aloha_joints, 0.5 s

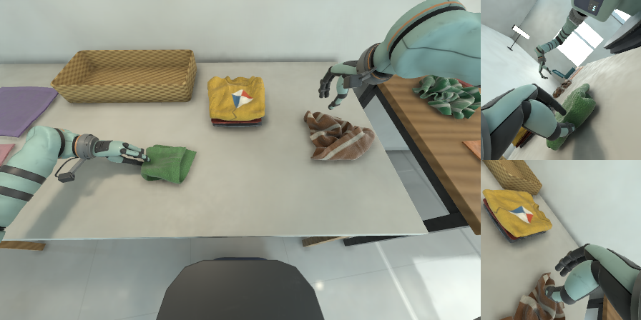R joints 98 82 -73 118 94 -74 75, 552 -219 173, 0 0 -100, 98 20 0, 29, tips 13 19 104, 18 61 105, 3 60 105. L joints 22 61 -7 92 157 -90 -56, 457 282 32, 5 -56 -83, -7 82 -56, 9, tips 13 -24 105, 13 -55 106, 6 -36 61. Torso joints 153. Base. Head 0 45. Camera 200 0 467, 51 0 -86, 0 -100 0
[0.385, 1.061, -0.116, 1.606, 2.745, -1.569, -0.983, 0.11, 0.013, -0.024, 0.105, 0.013, -0.055, 0.106, 0.006, -0.036, 0.061, 1.704, 1.440, -1.272, 2.055, 1.635, -1.294, 1.301, 0.37, 0.013, 0.019, 0.104, 0.018, 0.061, 0.105, 0.003, 0.060, 0.105, 0.153, 0.000, 0.000, 0.000, -0.001, 0.780]

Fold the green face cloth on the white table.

[0.382, 1.047, -0.087, 1.602, 2.742, -1.600, -0.956, 0.26, 0.013, -0.016, 0.105, 0.012, -0.063, 0.106, 0.006, -0.036, 0.062, 1.703, 1.439, -1.273, 2.055, 1.635, -1.293, 1.301, 0.37, 0.013, 0.019, 0.104, 0.018, 0.061, 0.105, 0.003, 0.061, 0.105, 0.153, 0.000, 0.000, 0.000, 0.001, 0.779]
